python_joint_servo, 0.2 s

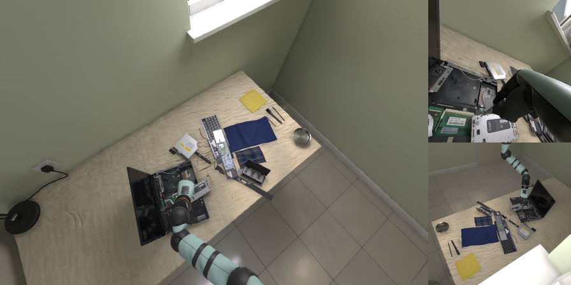R joints -26 0 75 50 -39 18, 425 19 876, 8 -5 -100, 80 -59 9, 0, tips 15 38 124, 21 53 126, 5 50 124, -12 43 55, -28 40 51. Torso joints 596. Base. Camera 246 -34 1777, 31 -22 -93, -59 -81 0
arm.servo_j([-0.454, 0.003, 1.304, 0.874, -0.685, 0.308])
arm.gripper.move(0.000)
arm.move_thumb(0.015, 0.038, 0.124)
arm.move_index(0.021, 0.053, 0.126)
arm.move_middle(0.005, 0.050, 0.124)
arm.move_ring(-0.012, 0.043, 0.055)
arm.move_little(-0.028, 0.040, 0.051)
torso.move(0.596)
base.move(0.000, 0.000, 0.000)

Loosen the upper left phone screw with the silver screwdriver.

arm.servo_j([-0.309, -0.094, 1.417, 0.548, -0.629, 0.198])
arm.move_thumb(0.017, 0.055, 0.118)
arm.move_index(0.020, 0.041, 0.121)
arm.move_middle(0.005, 0.045, 0.121)
arm.move_ring(-0.012, 0.042, 0.056)
arm.move_little(-0.027, 0.040, 0.051)
